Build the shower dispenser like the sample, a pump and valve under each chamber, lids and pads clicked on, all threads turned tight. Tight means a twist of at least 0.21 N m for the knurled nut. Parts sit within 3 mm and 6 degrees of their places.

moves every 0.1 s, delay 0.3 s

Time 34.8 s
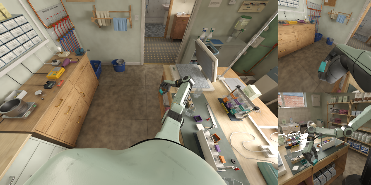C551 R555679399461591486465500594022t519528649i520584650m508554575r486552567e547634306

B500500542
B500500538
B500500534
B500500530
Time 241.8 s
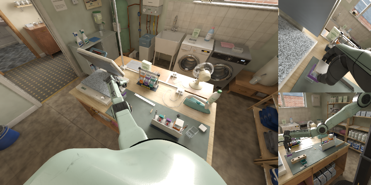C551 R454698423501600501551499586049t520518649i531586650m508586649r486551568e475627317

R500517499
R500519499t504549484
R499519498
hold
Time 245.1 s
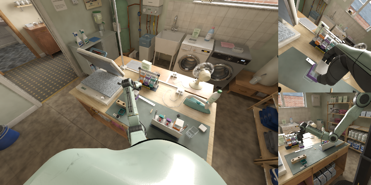C551 R494684400502600500551499586050t520516649i531586650m508585650r486551568e498654291

R550487472500500498500
R549487469t501526496
R546488466
R544488463499500499500i499488498
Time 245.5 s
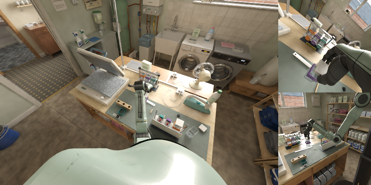C551 R520678387503600501550498586050t520516649i531586650m508585650r486551568e508660281

R541488460
R538488457499500499500
R534489454499500498500
R530489452
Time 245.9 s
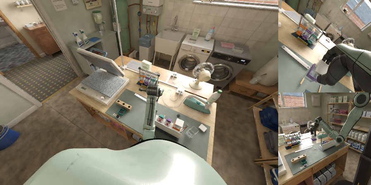C551 R538673374505600501550497586050t519516649i531585650m508585650r486551568e513663274

R525491452
R521494454
R516499460499501499500
R511503467
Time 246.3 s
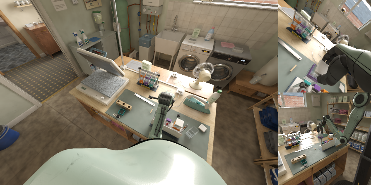C551 R555667351506600501550496587050t519516649i531585650m508585650r486551568e516666260

R507506476
R505508484
R503507492
hold
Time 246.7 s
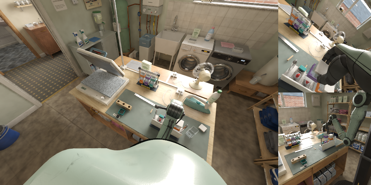C551 R561667336507600500550496586050t519516649i531585650m508585650r486551568e514668252

R500500500
Rt500526496m500487496
hold
hold
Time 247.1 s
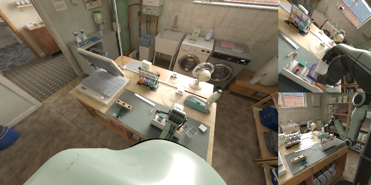C551 R563670332507600500550497586050t519516649i531585650m508585650r486551568e512668247

hold
R500503501499498499500
R499508501499497499500
R499511501500498499500
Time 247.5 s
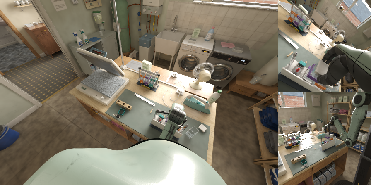C551 R563670331507600500551497586050t518516649i531585650m509585650r486551568e512668247

R500512500
R500513499
R500512499
R500510500
